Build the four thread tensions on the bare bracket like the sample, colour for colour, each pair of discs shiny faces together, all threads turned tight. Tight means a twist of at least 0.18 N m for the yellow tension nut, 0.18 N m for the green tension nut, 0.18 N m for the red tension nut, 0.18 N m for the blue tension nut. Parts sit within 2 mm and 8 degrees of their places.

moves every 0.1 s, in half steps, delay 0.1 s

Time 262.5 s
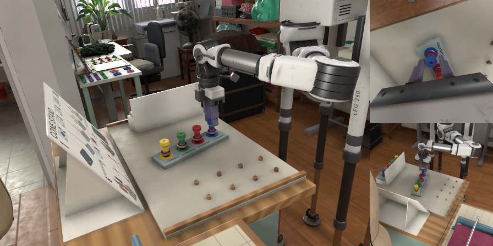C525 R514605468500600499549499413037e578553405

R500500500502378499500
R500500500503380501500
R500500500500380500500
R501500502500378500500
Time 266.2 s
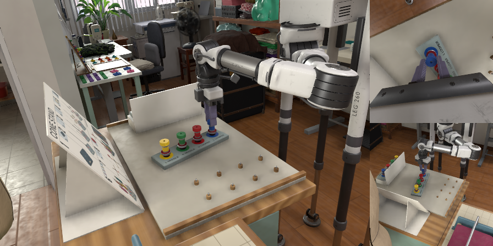C525 R514605468500600500521500402029e577558405

R500500500500564500500
R498500501500534500500
hold
hold
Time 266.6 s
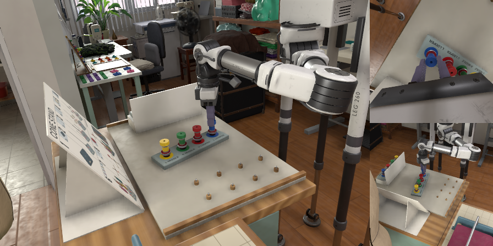C525 R514605468500600500481500402028e577560405

R500500500500520500500
R500500500500536500500
R500500500500528500500
hold
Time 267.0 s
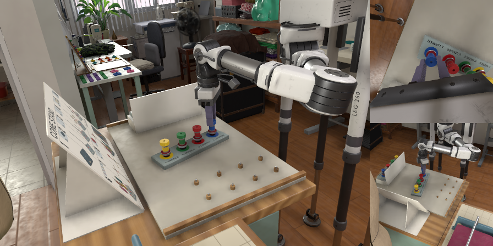C525 R514605468500600500466500406027e577561405

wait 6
R500500500500502500513
hold
hold
hold
